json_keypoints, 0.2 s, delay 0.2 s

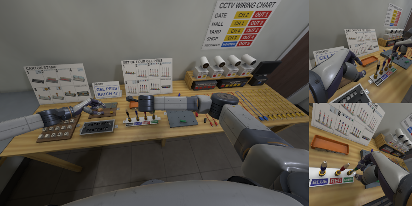R 527 -45 130, 4 -1 -100, 89 -46 5, 15, tips 15 28 125, 23 58 122, 5 58 121, -10 41 64, -22 39 59. L 529 250 177, 3 -73 -68, -92 24 -31, 10, tips 15 -29 124, 15 -64 125, 7 -44 74, -10 -40 66, -21 -39 60. Base. Head -7 49. Camera 121 -7 657, 66 -8 -75, -12 -99 0
{"right": {"points": [522.2, -43.2, 249.5, 511.7, -36.8, 128.8, 543.1, -53.1, 130.4], "thumb": [15.1, 27.6, 124.6], "index": [23.4, 58.1, 122.4], "middle": [4.9, 57.9, 121.1], "ring": [-10.3, 41.0, 63.7], "little": [-21.6, 39.1, 59.4]}, "left": {"points": [525.3, 338.2, 258.7, 515.4, 253.8, 172.6, 543.0, 246.6, 181.8], "thumb": [15.2, -29.0, 124.0], "index": [15.4, -64.3, 124.9], "middle": [6.5, -43.7, 74.1], "ring": [-9.9, -40.1, 66.0], "little": [-21.0, -39.0, 59.5]}, "base": [0.0, 0.0, 0.000], "head": [-0.120, 0.849]}

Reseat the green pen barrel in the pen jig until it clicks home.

{"right": {"points": [534.5, -50.0, 245.3, 511.4, -36.9, 124.0, 568.1, -67.1, 127.0], "thumb": [15.1, 27.2, 124.6], "index": [21.5, 86.0, 126.4], "middle": [10.4, 88.2, 128.6], "ring": [-10.3, 40.0, 65.7], "little": [-21.3, 39.2, 59.6]}, "left": {"points": [524.7, 338.3, 258.5, 514.7, 254.0, 172.3, 542.5, 246.7, 181.6], "thumb": [15.2, -28.5, 124.0], "index": [15.3, -64.4, 124.8], "middle": [6.4, -43.6, 73.4], "little": [-20.7, -39.0, 59.6]}, "base": [0.0, -0.2, 0.000]}
